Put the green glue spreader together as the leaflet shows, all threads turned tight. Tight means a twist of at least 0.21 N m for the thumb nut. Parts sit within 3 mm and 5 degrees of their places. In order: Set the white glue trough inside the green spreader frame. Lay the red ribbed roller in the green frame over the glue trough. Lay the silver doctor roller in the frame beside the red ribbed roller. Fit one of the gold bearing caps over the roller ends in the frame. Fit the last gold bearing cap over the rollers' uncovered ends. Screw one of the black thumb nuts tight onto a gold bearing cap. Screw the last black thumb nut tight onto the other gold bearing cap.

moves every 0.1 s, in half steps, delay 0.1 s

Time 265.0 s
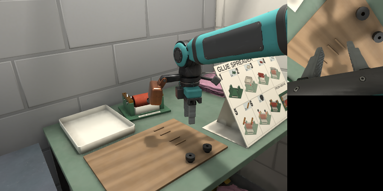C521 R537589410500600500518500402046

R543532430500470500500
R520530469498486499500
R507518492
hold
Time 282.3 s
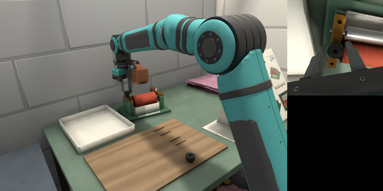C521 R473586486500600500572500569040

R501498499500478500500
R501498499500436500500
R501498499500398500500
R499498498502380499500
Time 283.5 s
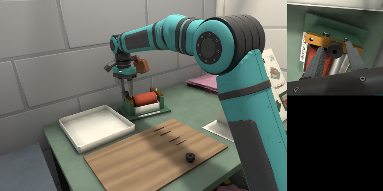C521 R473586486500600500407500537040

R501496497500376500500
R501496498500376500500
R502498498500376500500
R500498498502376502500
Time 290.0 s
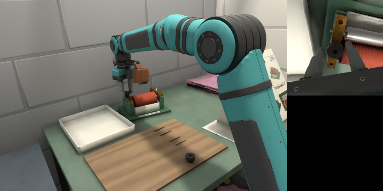C521 R473586486500600500554500584040

R500496497500380500500
R499496498500376500500
R499498498502376499500
R500498498502376500500
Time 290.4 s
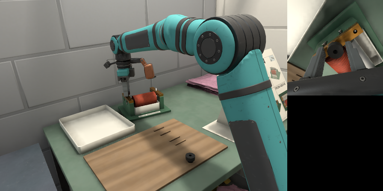C521 R473586486500600500489500599040

R500498498502376500500
R501496498500376500500
R501496498500376500500
R501496498500376500500
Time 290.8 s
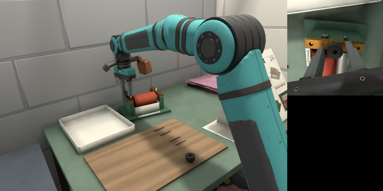C521 R473586486500600499422500562040

R502498499501376502500
R501498497501376502500
R501498498501376502500
R500496498502376500500
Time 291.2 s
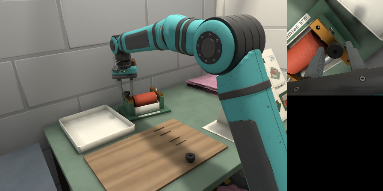C521 R473586486500600500402500479040

R500496498502376500500
R501496498500376500500
R501498498500376500500
R501498498500376500500
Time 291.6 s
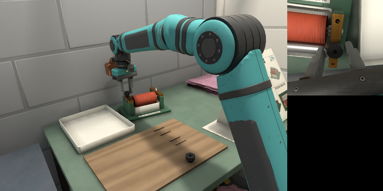C521 R473586486500600500438500422040

R500498497500376500500
R501496497500376500500
R499498498498376501500
R500498498498376500500
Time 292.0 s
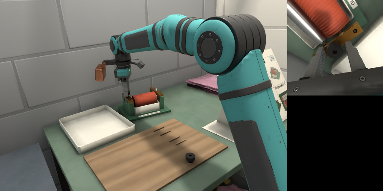C521 R473586486500600500511500401040

R500498498500376500500
R501496498500376500500
R501496498500376500500
R501498498500376500500
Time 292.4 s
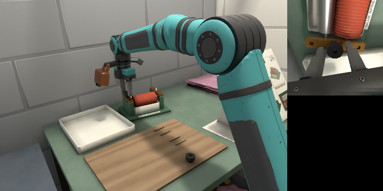C521 R473586486500600500578500438040

R502498499500376500500
R501496497500400500500
R499496498500442500500
hold
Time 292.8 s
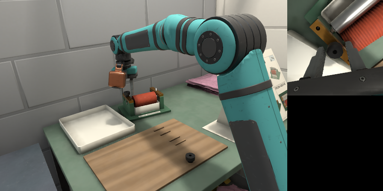C521 R473586486500600500600500497040

R500498498
R502498498500500500480
hold
hold
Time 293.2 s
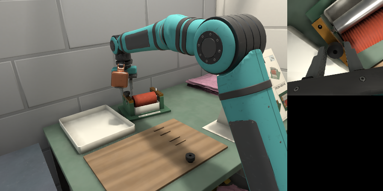C521 R473586486500600500600500498027

hold
R500496498500524500500
R500496498500566500493
R500498498500602500500
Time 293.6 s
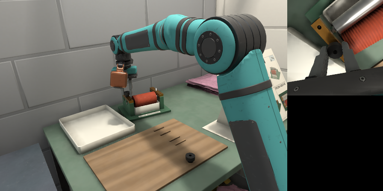C521 R473586486500600500597500474027

R500498498500620500500
R501498497500622500500
R501498497500624500500
R500498497500624500500
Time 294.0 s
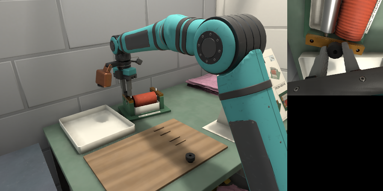C521 R473586486500600500551500414027

R501498498500624500500
R501498498500624500500
R500498498500624500500
R500498498500624500500
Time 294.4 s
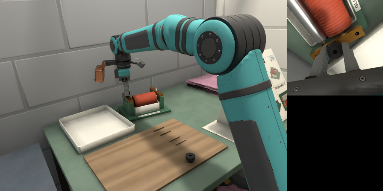C521 R473586486500600500475500403027

R500498498500624502500
R501498497501624502500
R501498497500624500500
R500498497500624500500
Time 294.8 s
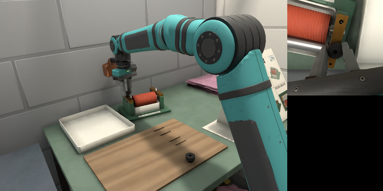C521 R473586486500600500414500449027

R500498497500624500500
R501498498500624500500
R500498498500624500500
R500498498500624500500
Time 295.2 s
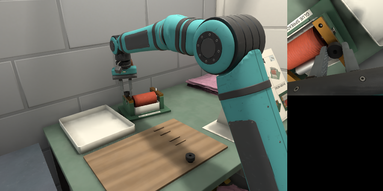C521 R473586486500600500403500525027

R500498498500624500500
R501498497500624500500
R501498497500624500500
R500498497500626500500
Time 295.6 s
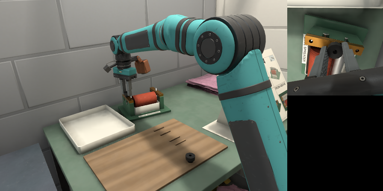C521 R473586486500600500449500586027

R501498498500626500500
R501498498500624500500
R500498498500624500500
R500498498500624500500
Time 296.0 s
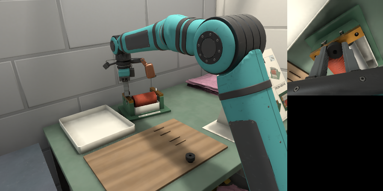C521 R473586486500600500515500599027

R500498498500624500500
R501498497500600500500
R501498497500558500500
R500498497500522500500
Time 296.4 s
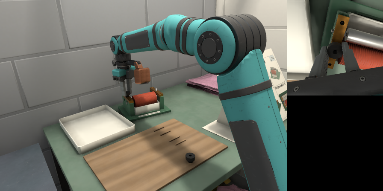C521 R473586486500600500572500570027

hold
hold
hold
R500498497500500500513
hold
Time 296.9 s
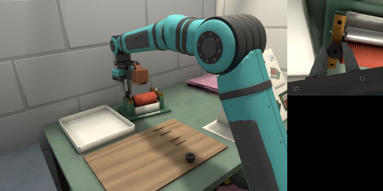C521 R473586486500600500572500569039

hold
R501496499
R501496499500476500500
R501496499500434500500
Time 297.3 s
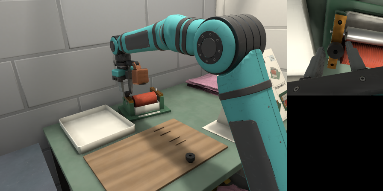C521 R473586486500600500570500572040

R500498497500398500500
R500498497500382500500
R501496497500378500500
R501496498502376499500
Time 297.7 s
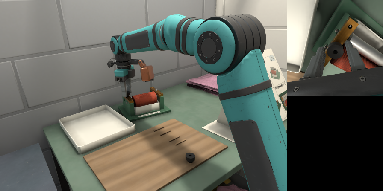C521 R473586486500600500509501600040

R500496498502374500500
R500498498502376500500
R501498498500376500500
R501498498500376500500
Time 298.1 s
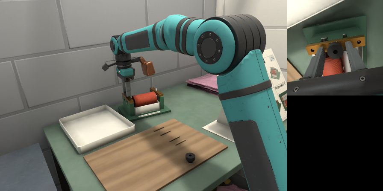C521 R473586486500600500443500582040

R501496498500376500500
R500496497501376502500
R501496497501376502500
R499496498502376501500
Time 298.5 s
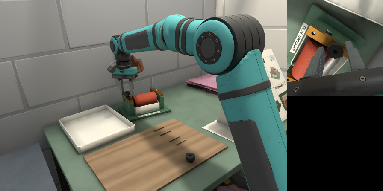C521 R473586486500600499400500508040

R500496498502376500500
R500496498500376500500
R501498498500376500500
R501498498500376500500
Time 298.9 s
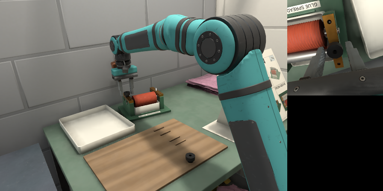C521 R473586486500600500418500443040

R501498498500376500500
R500496497500376500500
R501496497498400501500
R501496498501442502500
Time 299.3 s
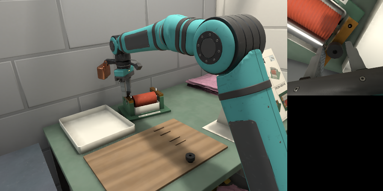C521 R473586486500600500488500401040

R502498500500478500500
R500498498500496500500
R500498498500500500480
hold
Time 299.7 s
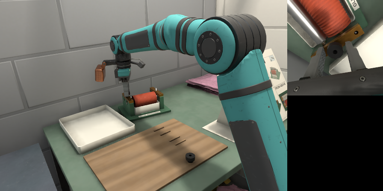C521 R473586486500600500498500400030

hold
hold
R500496498500524500500
R500496498500564500500
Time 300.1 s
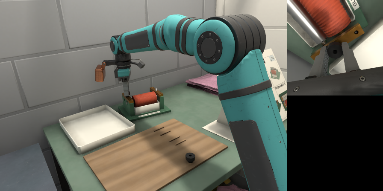C521 R473586486500600500495500400027

R500496498500600500500
R502496498500616500500
R501496497500620500500
R501496497500620500500
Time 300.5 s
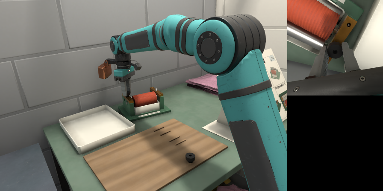C521 R473586486500600500434500425027

R500496497500620500500
R500496497500620500500
R501496498500620500500
R501496498500620500500
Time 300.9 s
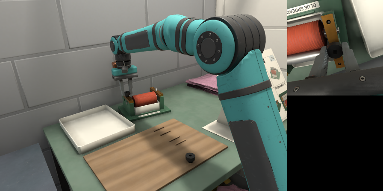C521 R473586486500600500402500482027

R500496498500620500500
R500496498500620500500
R501496498500620500500
R501496497500622500500
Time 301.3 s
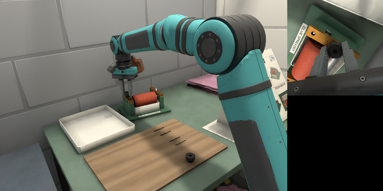C521 R473586486500600500416500555027

R500496497500622500500
R500496497500620500500
R499496497500610500500
R501496498500592500500
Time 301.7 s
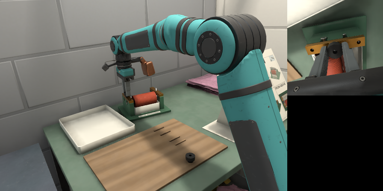C521 R473586486500600500484500599027

R500496498500566500500
R500496498500536500500
R500496498500516500500
hold
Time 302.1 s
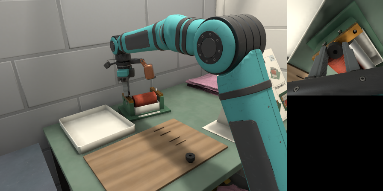C521 R473586486500600500512500599028

hold
hold
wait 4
R502494498500502500513
hold
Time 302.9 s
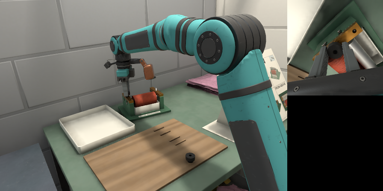C521 R473586486500600500513500599038

hold
R500498498
R500488498
R500470498
